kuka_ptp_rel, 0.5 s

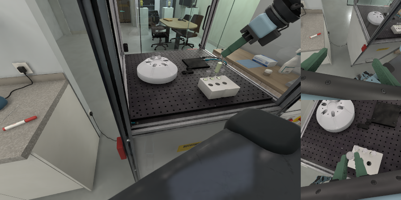R joints 143 94 -86 119 -78 98 15, 341 -461 1282, 54 12 -83, 22 -98 0, 18. L joints 59 111 25 117 -35 86 10, 196 310 1458, 61 -47 -63, -61 -79 -1, 110. Torso joints 499. Base. Head -29 42. Camera 111 -40 1430, 65 -35 -67, -48 -88 0

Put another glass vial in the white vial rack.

R: PTP_REL {A1 -2.25, A2 2.85, A3 -1.15, A4 3.14, A5 -1.39, A6 -3.13, A7 -0.31}
R: GRIP(12.1)
